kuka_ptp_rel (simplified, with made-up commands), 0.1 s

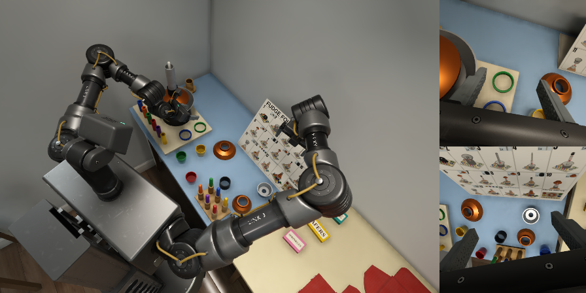R joints 131 34 -124 85 -68 33 145, 604 -299 1088, 17 16 -97, -3 -98 -17, 110. L joints 103 37 -109 128 -61 -45 -20, 576 188 944, 74 -16 -66, -23 -97 -2, 76. Torso joints 665. Base. Camera -6 -375 1867, 46 30 -83, 60 -80 4

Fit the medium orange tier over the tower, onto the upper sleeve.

R: PTP_REL {A1 -0.08, A2 0.06, A3 0.01, A4 0.09, A5 0.07, A6 -0.10, A7 0.05}
L: PTP_REL {A1 -1.95, A2 -2.70, A3 0.49, A4 -1.97, A5 0.85, A6 -0.56, A7 -1.45}
SET_torso({t1 0.9})
